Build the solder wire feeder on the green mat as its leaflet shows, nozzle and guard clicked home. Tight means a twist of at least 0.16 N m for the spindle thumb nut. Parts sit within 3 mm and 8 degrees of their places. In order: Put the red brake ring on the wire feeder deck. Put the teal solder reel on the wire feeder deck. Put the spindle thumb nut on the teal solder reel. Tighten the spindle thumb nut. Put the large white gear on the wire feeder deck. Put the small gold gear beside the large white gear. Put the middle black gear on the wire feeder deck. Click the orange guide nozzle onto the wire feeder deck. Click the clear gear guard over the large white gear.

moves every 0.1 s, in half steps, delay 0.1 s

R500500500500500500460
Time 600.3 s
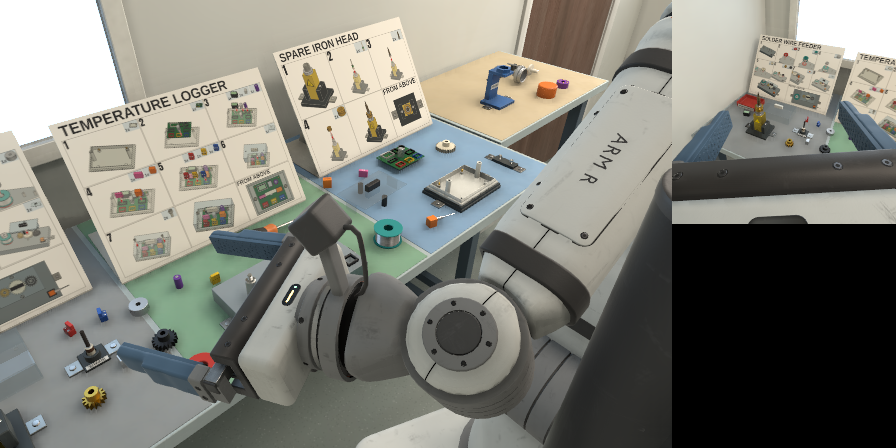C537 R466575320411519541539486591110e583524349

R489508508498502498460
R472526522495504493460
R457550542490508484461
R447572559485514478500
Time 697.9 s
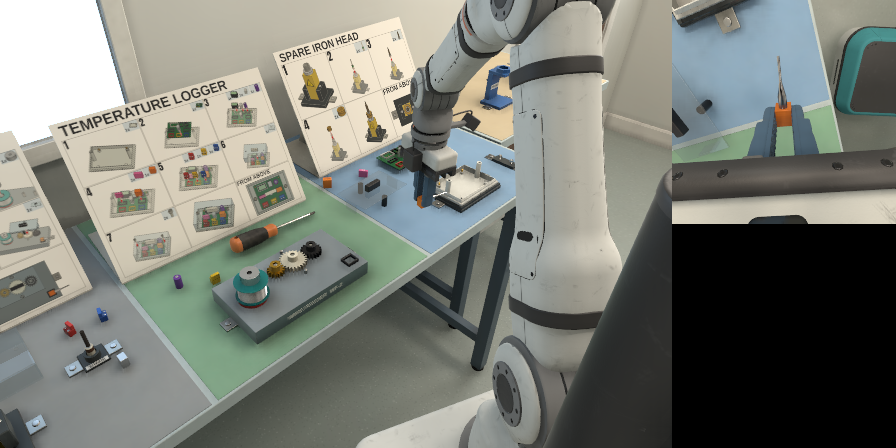C537 R538644449500600500549500413015e549531377

R406484422498480500500
R404492421498480500500
R406494422498480502500
R415498429500484502500
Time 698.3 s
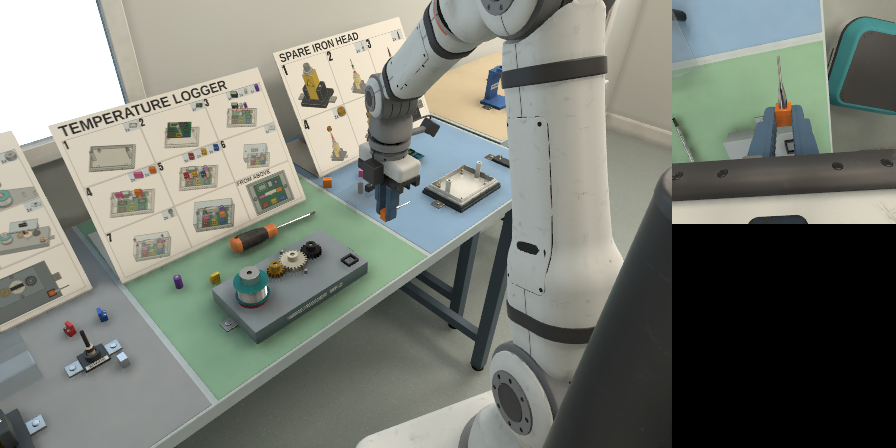C537 R518641433501600500560500420015e543526365

R428504439500488502500
R446512456
R466518473498496502500
R484522488
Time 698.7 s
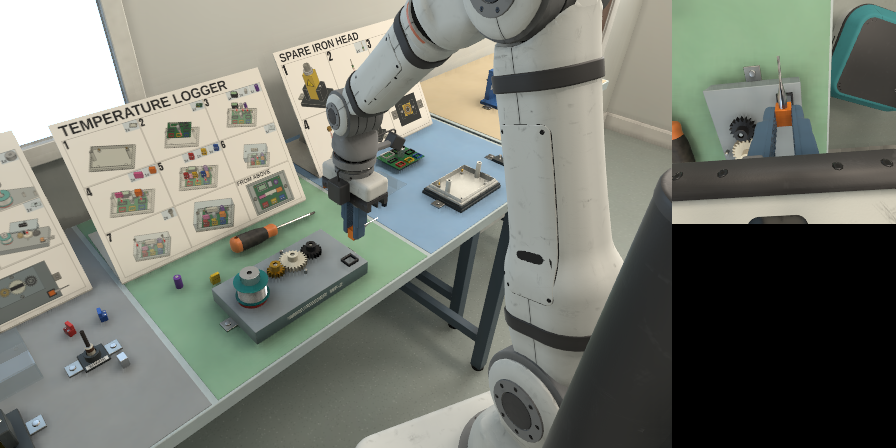C537 R504642421500600500566500425015e539524358

R495522495
hold
R500504500
hold
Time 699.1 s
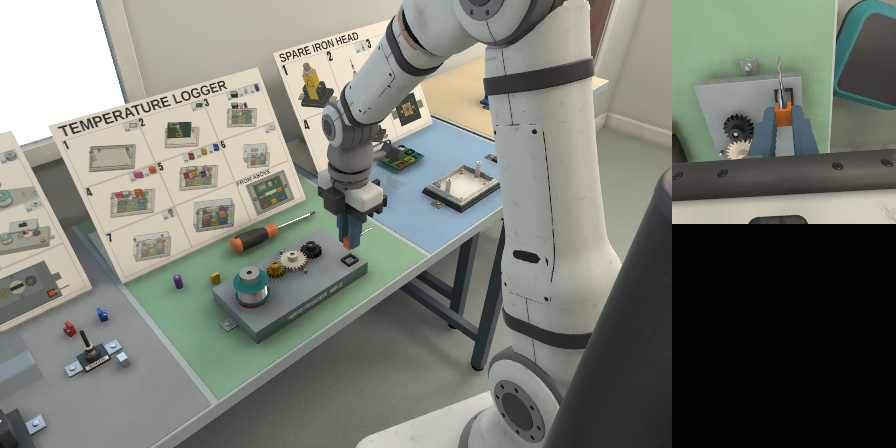C537 R503646420500600499566500425015e537525360

hold
R500508500
R500518498
R500526500
R500526500
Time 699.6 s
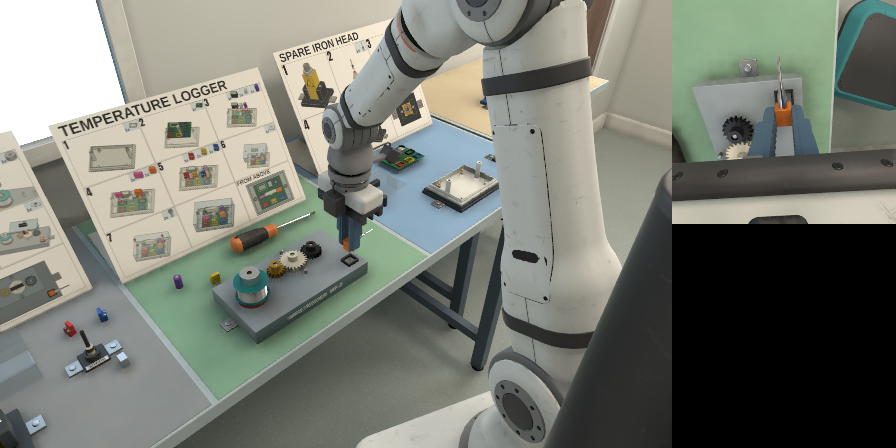C537 R503648420500600499566500425015e536526361

R500522500
R500520498
R500516498500498498500
R500512500
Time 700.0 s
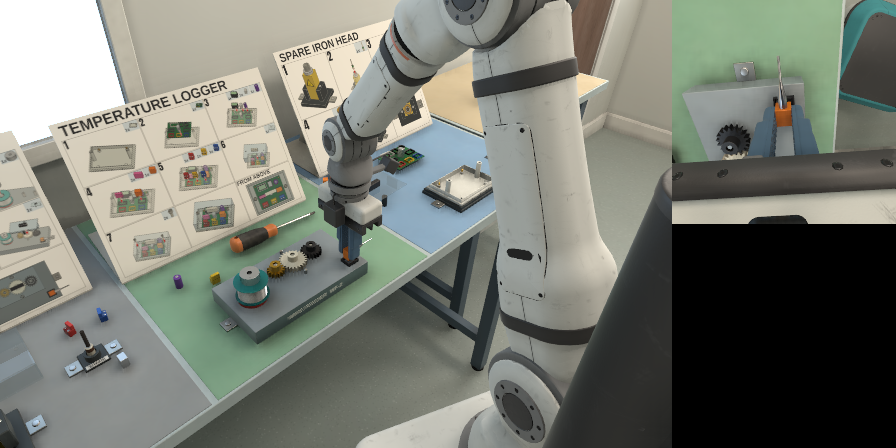C537 R503653420500600499566499425015e535527364

R500512502
R500512500
R500514500
R500518500
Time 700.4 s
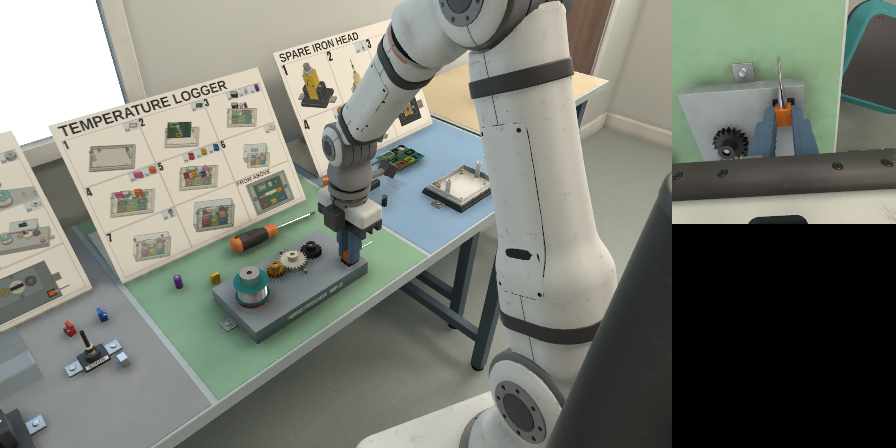C537 R503654420500600500567500426015e534528365

R500520500
R500522500
hold
hold
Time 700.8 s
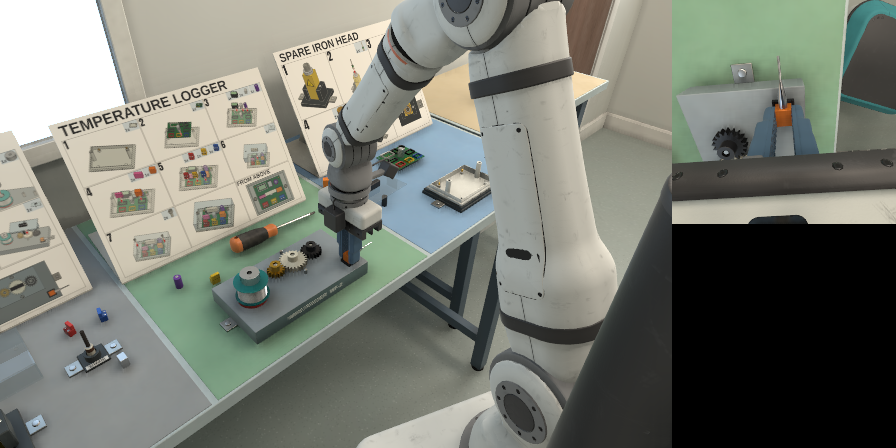C537 R503654420500600500567500426015e534528365

R500512500
R500504500
R500500500
R500496500
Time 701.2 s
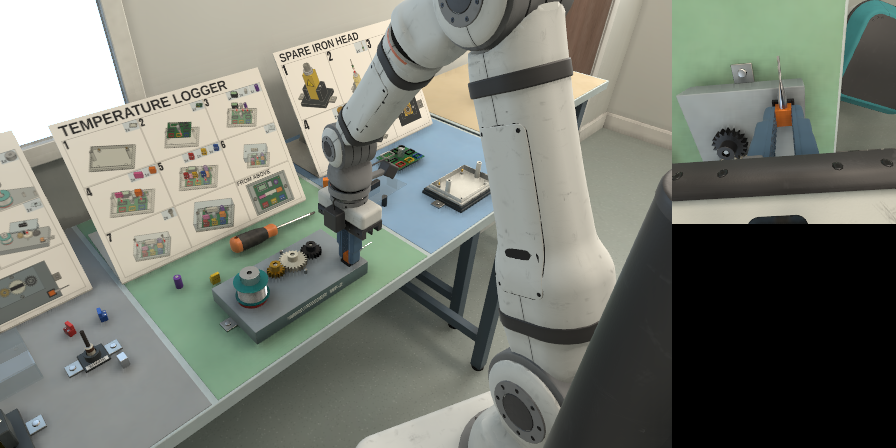C537 R503654420500600500567500426015e534528365

hold
hold
R500500500500500500500
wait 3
R500500500500500500511
hold
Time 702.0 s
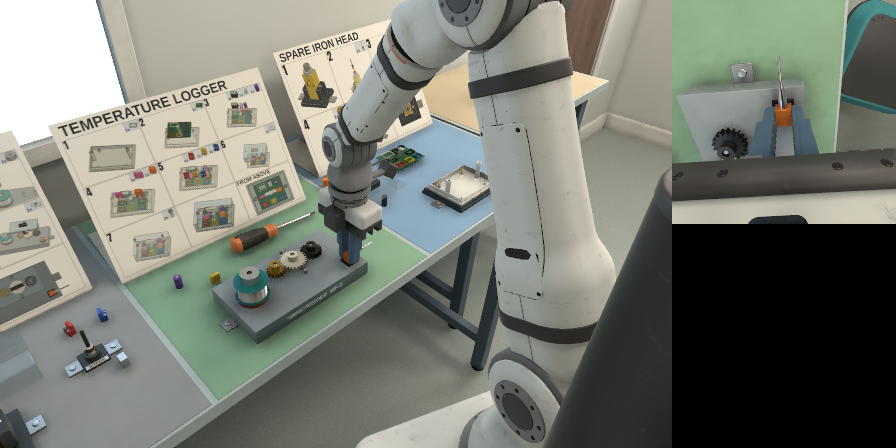C537 R503654420500600500567500426015e534528365

hold
hold
hold
hold
R500474502
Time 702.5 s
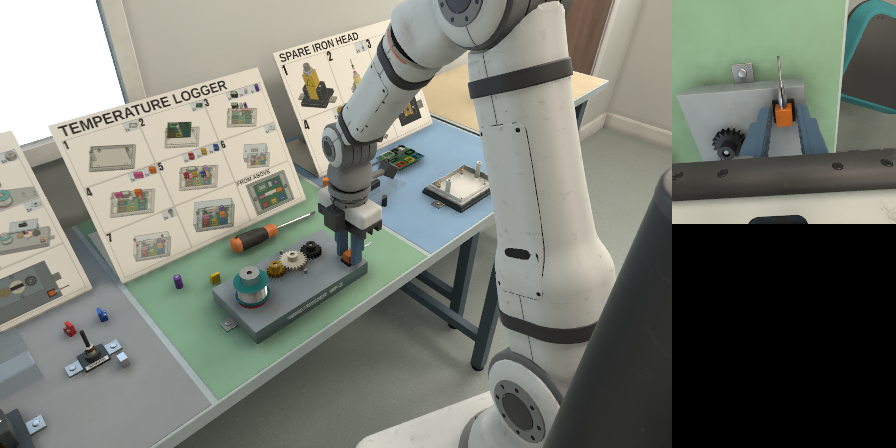C537 R503654420500600500567500426026e534528365

R501450508500500500503
R508444540
R518456573
R523472604500498500500
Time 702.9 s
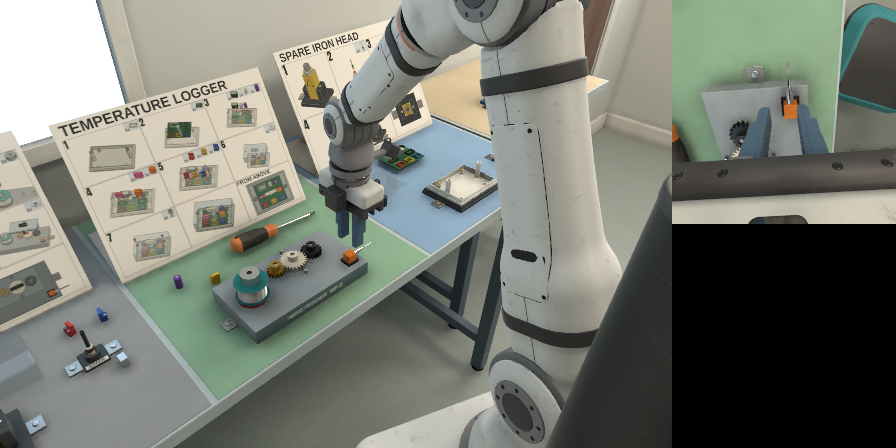C537 R504645425500600500567500426029e536526362

R526484613
R527492619500498498500
R527494619500496498500
R527496619
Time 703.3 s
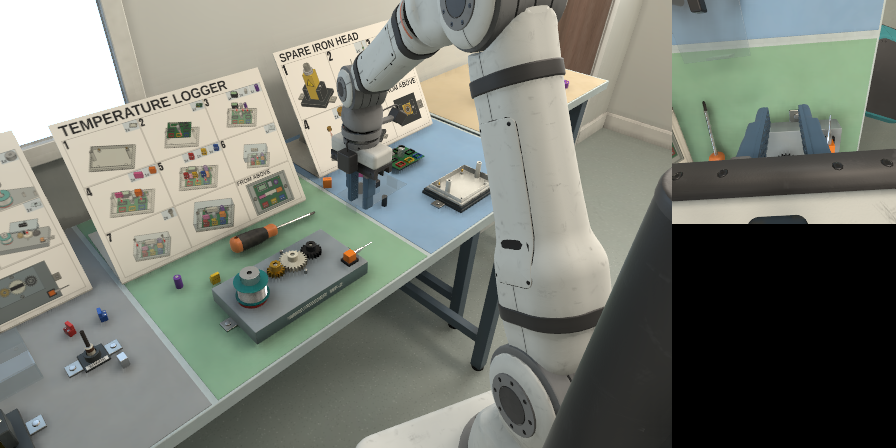C537 R510642449501600499568499427029e537532375

R525498617502498500500
R524504611502498500500
R522508596502498500500
R516516571
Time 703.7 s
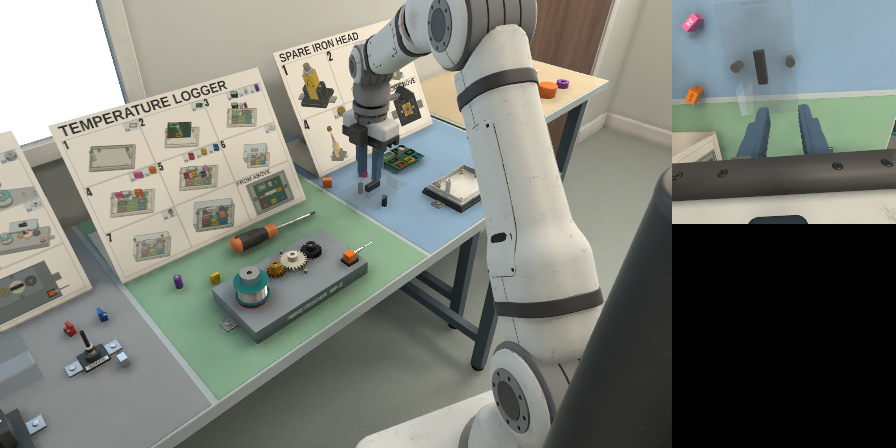C537 R515642473500600499570499428029e537542390

R509522546
R505516523
hold
hold
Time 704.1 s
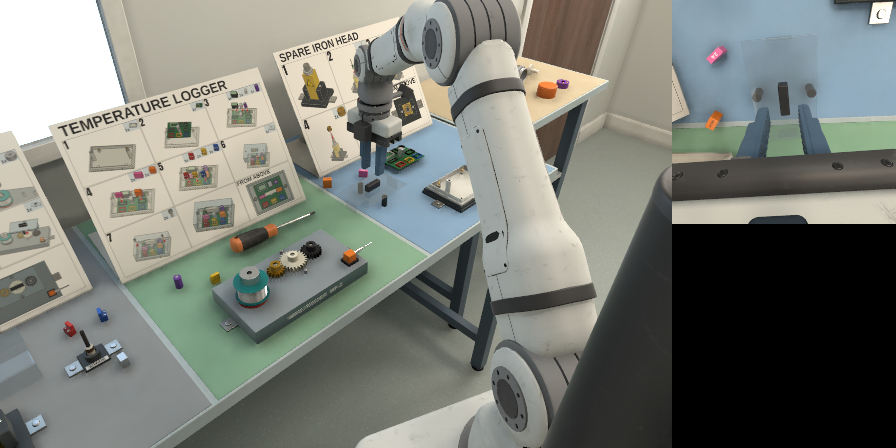C537 R517646482500600500570500428029e537550399

hold
R498520498
R501540496
R500550498
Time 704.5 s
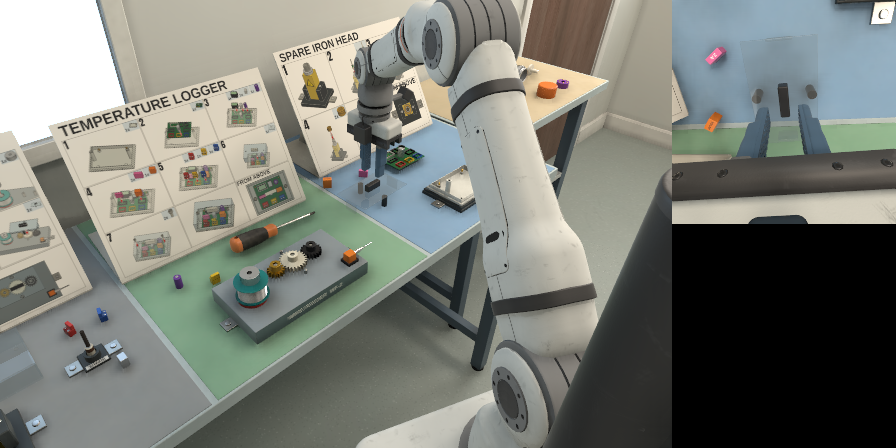C537 R517648481500600500570500428029e537550399

R500544498
R500530500
R500520500
R500510500
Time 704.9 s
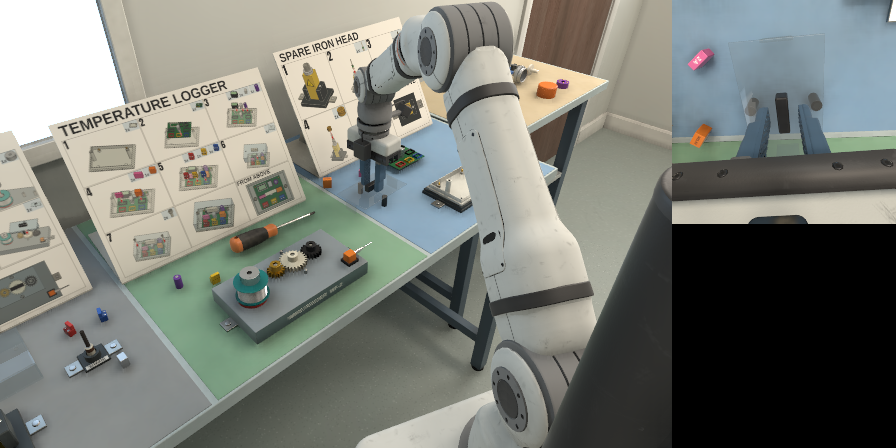C537 R517656481500600500570500428029e537553401

hold
hold
R500500500500498500471
hold
hold
